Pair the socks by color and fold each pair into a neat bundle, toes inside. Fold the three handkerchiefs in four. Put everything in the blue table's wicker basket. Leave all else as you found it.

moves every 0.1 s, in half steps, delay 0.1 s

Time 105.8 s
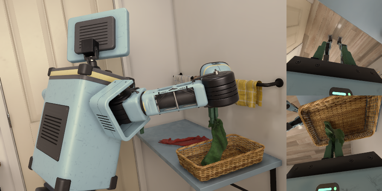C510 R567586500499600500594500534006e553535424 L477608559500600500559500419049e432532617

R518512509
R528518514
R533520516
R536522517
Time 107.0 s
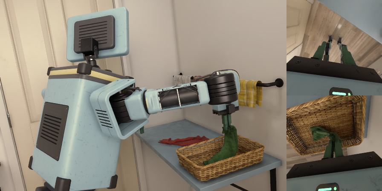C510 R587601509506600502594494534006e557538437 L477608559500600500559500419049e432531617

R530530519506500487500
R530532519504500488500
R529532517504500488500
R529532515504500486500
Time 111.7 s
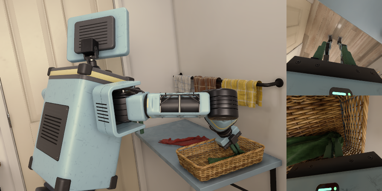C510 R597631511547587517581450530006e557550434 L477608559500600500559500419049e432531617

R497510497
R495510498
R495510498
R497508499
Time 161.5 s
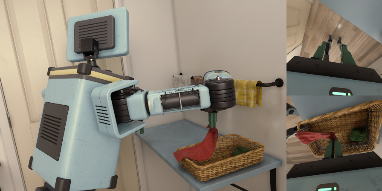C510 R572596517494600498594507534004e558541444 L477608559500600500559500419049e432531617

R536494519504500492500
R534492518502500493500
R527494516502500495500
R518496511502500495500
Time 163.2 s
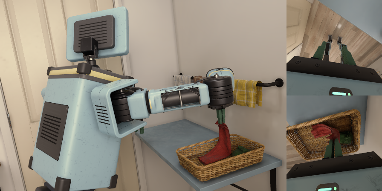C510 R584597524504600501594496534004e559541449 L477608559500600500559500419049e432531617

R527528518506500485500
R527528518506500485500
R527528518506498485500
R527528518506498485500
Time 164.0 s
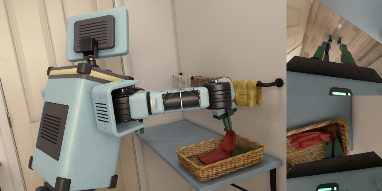C510 R596609532523597508590475535004e559547455 L477608559500600500559500419049e432531617

R522526516504498488500
R520524514502498489500
R516518509503498490500
R511514507
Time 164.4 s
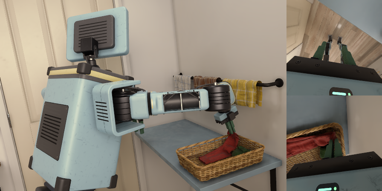C510 R601615535531595511587468536004e559549457 L477608559500600500559500419049e432531617

R507506502501500497500
hold
hold
hold
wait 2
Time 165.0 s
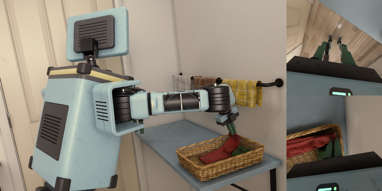C510 R601615535532594511587466536004e559550457 L477608559500600500559500419049e432531617

hold
R503508501502500499500e501496504
R505516502501502497500
R508520504503504497500
R507522502503504497500
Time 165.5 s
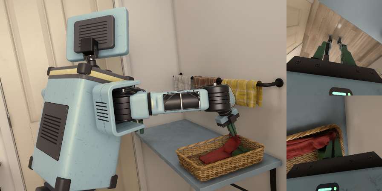C510 R602618535533594512587465534004e559550458 L477608559500600500559500419049e432531617

R504520499503502497500
R499516496503502497500
R491514493
R481510488
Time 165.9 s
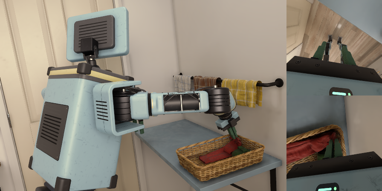C510 R602622535535593513587463532004e559552457 L477608559500600500559500419049e432531617

R478508486
R476508487501500497500
R479510488502500493500
R482510489501500491500
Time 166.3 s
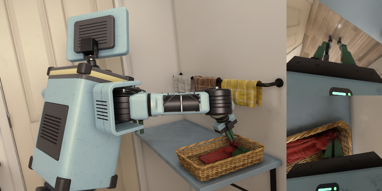C510 R597624532537592514586460532004e559552452 L477608559500600500559500419049e432531617

R482510489503500490500
R482510491503500490500
R483510493504500492490
R485510493504500492500
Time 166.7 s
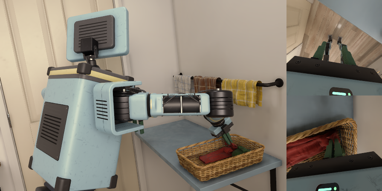C510 R593626530543589516583454531004e559554449 L477608559500600500559500419049e432531617

R489508493502500493500
R493504498502500495500
R496502499
hold
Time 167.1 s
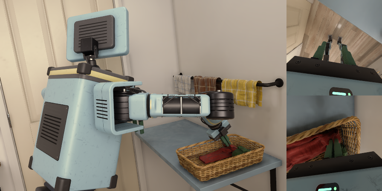C510 R591627529547587518581450530004e558555447 L477608559500600500559500419049e432531617

hold
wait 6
R497504499
R497510497
R497512497
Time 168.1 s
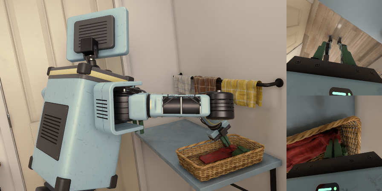C510 R591628529546587518582450530004e558555447 L477608559500600500559500419049e432531617

R497510497
R495510498
R495510498
R495510498
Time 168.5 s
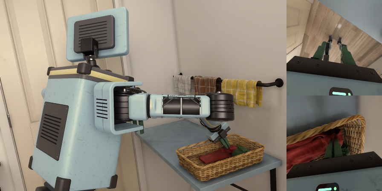C510 R590630528547587518581450530004e558556447 L477608559500600500559500419049e432531617

R495510498499502498500
R494510496
R495510498
R497510497
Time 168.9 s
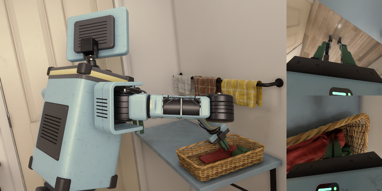C510 R589632528547586517581450529004e558557447 L477608559500600500559500419049e432531617

hold
hold
R500502500
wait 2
R496494499498498501517
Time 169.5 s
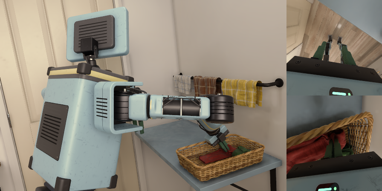C510 R589633527547586517581450529004e558557447 L477608559500600500559500419049e432531617

R492486496499498503521
R485482494
R476480491500500500506
R471478491496500508500e501482491
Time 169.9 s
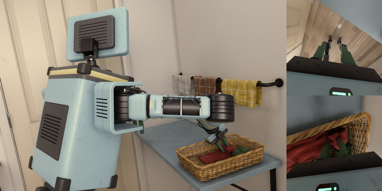C510 R585630526547587517581450530027e558556444 L477608559500600500559500419049e432531617

R471478489493500517500e502478495
R471474491493500522500
R471476491491500522505
R471478491491500522500
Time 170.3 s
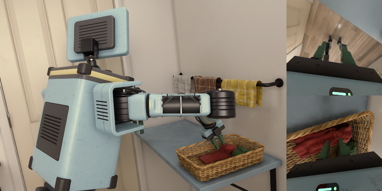C510 R579624524534593512588464533032e558552443 L477608559500600500559500419049e432531617

R469488490491500524500
R468496488491500522500
R468502488492500520500
R466506488492500520500
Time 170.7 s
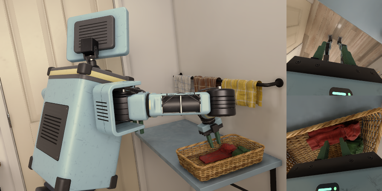C510 R572623522518598506592481534032e558551443 L477608559500600500559500419049e432531617

R466512487492500520503
R466516488494500519500
R471518489495502517500
R478516491496502512500
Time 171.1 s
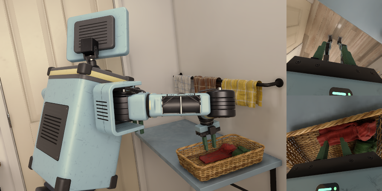C510 R565626519504600501594496534035e558552444 L477608559500600500559500419049e432531617

R483512493496500508500
R490506497498500505500
hold
R500500500
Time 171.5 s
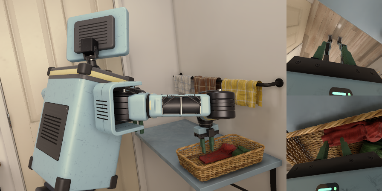C510 R562628518500600499594501534035e558553444 L477608559500600500559500419049e432531617

hold
R500502500
R501510502
R499520503
R499524503
R499522503502498499500
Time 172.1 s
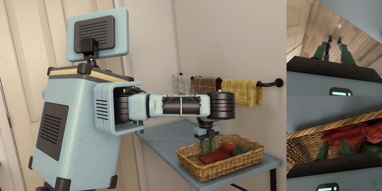C510 R562631518500600499594501534035e558555445 L477608559500600500559500419049e432531617

R499522503e500502506
R499522503
R501512504
hold
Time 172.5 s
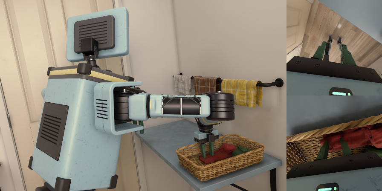C510 R562635519500600500594500535035e558555446 L477608559500600500559500419049e432531617

hold
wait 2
R500502500
R500504500
R499506498
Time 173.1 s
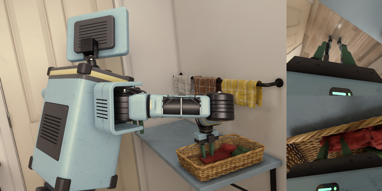C510 R562636519500600500594500535035e558556446 L477608559500600500559500419049e432531617

R500508500
R500508500
R500508500
hold
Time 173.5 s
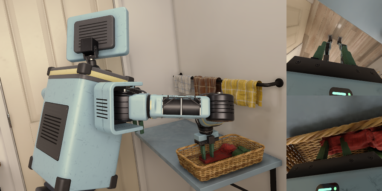C510 R562637519500600500594500535035e558556446 L477608559500600500559500419049e432531617

hold
R500508500
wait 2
R500506500500500500494
hold
R502508499500500500496
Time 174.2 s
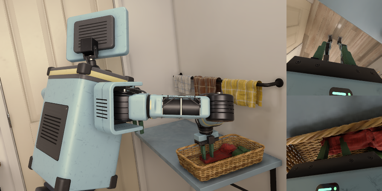C510 R562637519500600500594500535030e558556447 L477608559500600500559500419049e432531617

R504506501
R504506501500500500495
R504508501
R504508501500500500495
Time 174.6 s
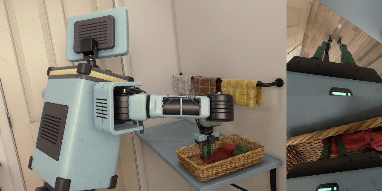C510 R563637519500600501594499535021e558556447 L477608559500600500559500419049e432531617

R504506501
R504506501498502501495
R504508501
R504508501500500500497
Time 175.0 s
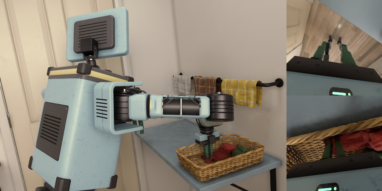C510 R564637520500600500594500534012e558556447 L477608559500600500559500419049e432531617

R504506501
R504506501500500500497
R504508501
R504508501
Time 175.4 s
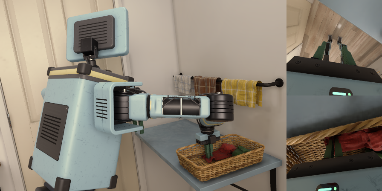C510 R564637520500600500594500535006e558556447 L477608559500600500559500419049e432531617

R504506501
R504508501
R504508501500500500490
hold
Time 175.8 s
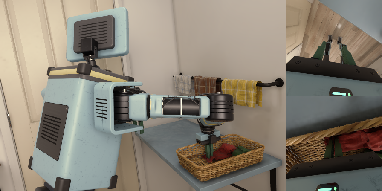C510 R565637520500600500594500535005e558556448 L477608559500600500559500419049e432531617

hold
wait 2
R502498499
R504488499
R507476502
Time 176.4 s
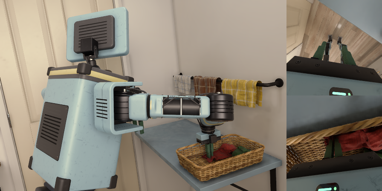C510 R566636520500600500594500535004e558556447 L477608559500600500559500419049e432531617

R510468503
R512468504
R515470506
R519472506
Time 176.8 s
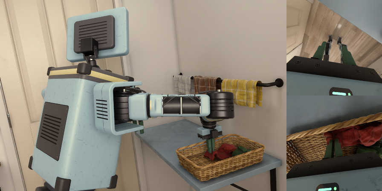C510 R568629521500600500594500535004e558553447 L477608559500600500559500419049e432531617

R522476507
R524480509
R524482509
R520486508
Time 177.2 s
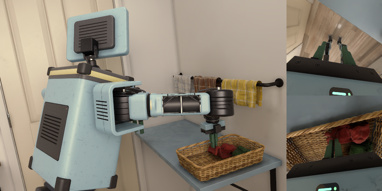C510 R573624523500600500594500535004e559552449 L477608559500600500559500419049e432531617

R515492506
hold
hold
R500500500
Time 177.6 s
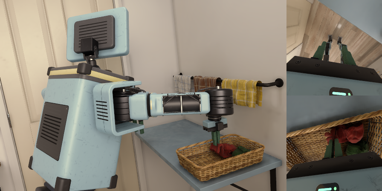C510 R575623523500600500594500535004e559551450 L477608559500600500559500419049e432531617

hold
R503500501
R510496503
R517492505
R526492508
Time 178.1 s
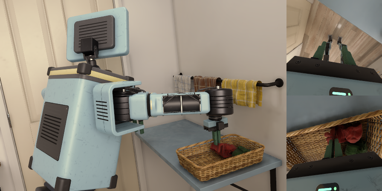C510 R577622524500600500594500535004e559551451 L477608559500600500559500419049e432531617

R532492512
R534494513500502500500
R536498511499502498500
R535504509501500496500
